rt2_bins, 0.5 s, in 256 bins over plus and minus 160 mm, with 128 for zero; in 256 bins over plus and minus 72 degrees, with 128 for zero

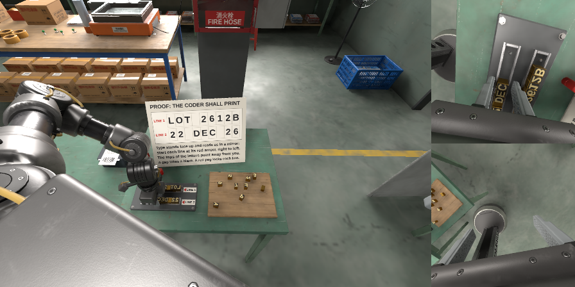R 441 -317 396, 0 0 -100, 0 -100 0, 110. L 291 384 32, 0 0 -100, 90 45 0, 33. Base. Head 28 50. Camera 118 36 743, 57 30 -77, 47 -88 0

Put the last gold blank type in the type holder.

0 128 128 128 128 128 128 0 139 113 148 128 128 126 179 128 128 128 128 128
